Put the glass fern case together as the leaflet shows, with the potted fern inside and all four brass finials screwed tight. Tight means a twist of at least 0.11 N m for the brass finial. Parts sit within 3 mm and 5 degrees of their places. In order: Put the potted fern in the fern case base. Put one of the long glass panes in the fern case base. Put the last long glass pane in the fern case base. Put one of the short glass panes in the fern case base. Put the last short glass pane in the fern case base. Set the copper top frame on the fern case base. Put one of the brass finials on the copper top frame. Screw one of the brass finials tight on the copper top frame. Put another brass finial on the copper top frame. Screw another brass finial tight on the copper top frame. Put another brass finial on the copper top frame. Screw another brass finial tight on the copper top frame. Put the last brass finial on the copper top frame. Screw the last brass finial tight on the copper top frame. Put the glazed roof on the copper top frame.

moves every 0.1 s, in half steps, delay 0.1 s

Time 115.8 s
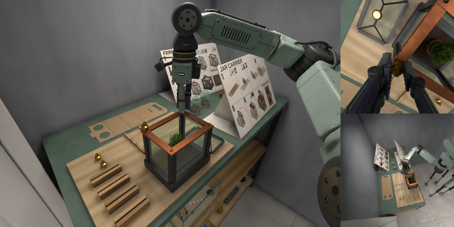C532 R505565365500600500468500405017e592531362

R500504500500598500500e509460484
R500504500500612500500
R500504500498616500500e508456480
R500504500498618500500
R500504500500618500500
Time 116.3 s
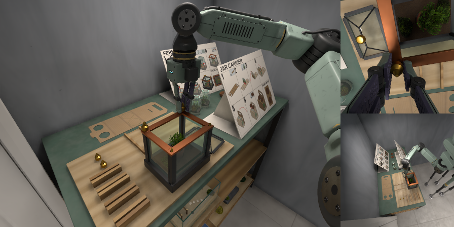C532 R505565365500600500405500468017e594520357

R500504500500616500500e501486494
R500504500500618500500e498504502
R500504500500616500500
R500504500500614500500e500500500
R500504500500618500500
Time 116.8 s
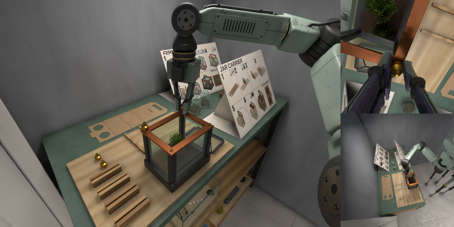C532 R505565365500600500417500556017e594518356

R500504500500618500500e500504502
R500504500500616500500e500506502
R500504500500618500500e501510504
R500504500500616500500
R500504500500618500500e502500500
